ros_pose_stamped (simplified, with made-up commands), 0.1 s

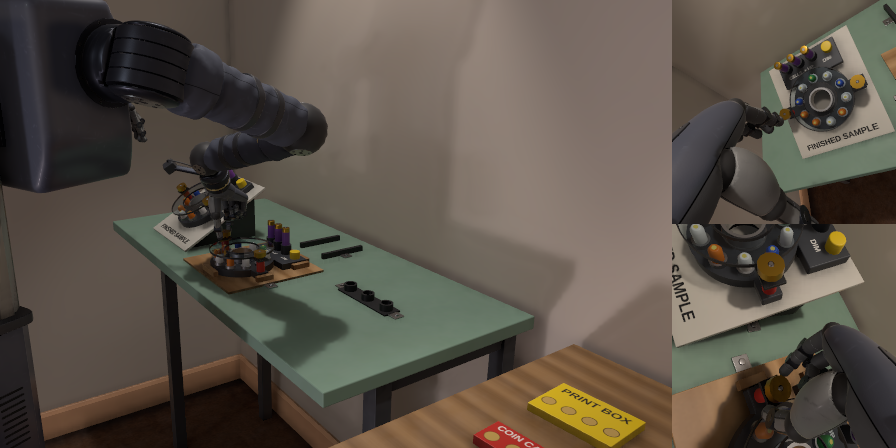R 530 59 69, 0 -1 -100, 96 29 -1, 21, tips 15 21 124, 15 71 125, 7 44 69, -10 40 60, -21 39 55. L 461 315 274, 1 0 -100, -99 17 -1, 96, tips 15 12 123, 21 -106 124, 4 -106 125, -13 -107 122, -28 -104 102. Base. Camera -576 -920 526, 82 49 -29, 52 -86 1
right_pose: {position: {x: 0.5299, y: 0.0588, z: 0.0691}, orientation: {x: 0.597, y: 0.802, z: -0.005, w: 0.002}}
right_gripper: {position: 0.0213}
right_thumb: {thumb_x: 0.0153, thumb_y: 0.0212, thumb_z: 0.1243}
right_index: {index_x: 0.0148, index_y: 0.0713, index_z: 0.1252}
right_middle: {middle_x: 0.0067, middle_y: 0.0437, middle_z: 0.0686}
right_ring: {ring_x: -0.0099, ring_y: 0.0404, ring_z: 0.0602}
right_little: {little_x: -0.0213, little_y: 0.0389, little_z: 0.0548}
left_pose: {position: {x: 0.4609, y: 0.3150, z: 0.2735}, orientation: {x: -0.644, y: 0.765, z: -0.003, w: 0.002}}
left_gripper: {position: 0.0960}
left_thumb: {thumb_x: 0.0151, thumb_y: 0.0120, thumb_z: 0.1231}
left_index: {index_x: 0.0211, index_y: -0.1057, index_z: 0.1242}
left_middle: {middle_x: 0.0040, middle_y: -0.1062, middle_z: 0.1253}
left_ring: {ring_x: -0.0125, ring_y: -0.1069, ring_z: 0.1215}
left_little: {little_x: -0.0281, little_y: -0.1044, little_z: 0.1022}
base: {forward: 0.0000, left: 0.0000, turn_left: 0.000}

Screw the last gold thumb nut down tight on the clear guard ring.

right_pose: {position: {x: 0.5305, y: 0.0592, z: 0.0698}, orientation: {x: 0.415, y: 0.910, z: -0.001, w: 0.002}}
right_thumb: {thumb_x: 0.0157, thumb_y: 0.0208, thumb_z: 0.1243}
right_index: {index_x: 0.0149, index_y: 0.0714, index_z: 0.1252}
right_middle: {middle_x: 0.0058, middle_y: 0.0438, middle_z: 0.0729}
right_ring: {ring_x: -0.0099, ring_y: 0.0406, ring_z: 0.0617}
right_little: {little_x: -0.0213, little_y: 0.0395, little_z: 0.0571}
left_pose: {position: {x: 0.4609, y: 0.3152, z: 0.2734}, orientation: {x: -0.644, y: 0.765, z: -0.002, w: 0.002}}
